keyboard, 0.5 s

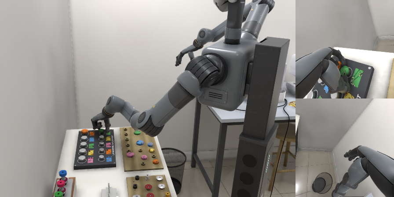R 242 511 1815, 0 100 0, -84 0 54, 96, tips 17 -13 122, 29 106 123, 6 107 125, -18 107 121. L -238 793 1477, 0 100 0, 88 0 -48, 17, tips 14 -24 107, 26 -69 109, 6 -45 63, -14 -42 56. Base. Camera 818, 1 37 93, 100 -2 0

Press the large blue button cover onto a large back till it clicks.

R> d1 w1 L> d19 r30 s7 e1 z10 thumb 2 7 0 index 1 -7 0 middle 0 1 10 ring 0 2 10
